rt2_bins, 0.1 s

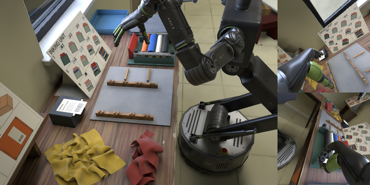R 369 -104 91, 1 0 -100, 8 100 0, 18, tips 14 30 124, 24 63 125, 6 62 125, -10 40 64, -21 40 57. L 401 446 329, 1 0 -100, -97 -25 -1, 96, tips 15 12 123, 21 -106 124, 4 -106 125, -13 -107 122, -28 -104 102. Base. Camera 54 1219 829, 29 -68 -67, -93 -36 -5

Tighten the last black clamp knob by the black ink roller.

0 128 128 128 129 129 98 249 128 128 128 128 127 128 128 128 128 128 128 127 128 128 128 128 128 128 128 128 128 0 128 128 128 128 128 128 128 128 128 128 128 128 128 128 128 128 128 128
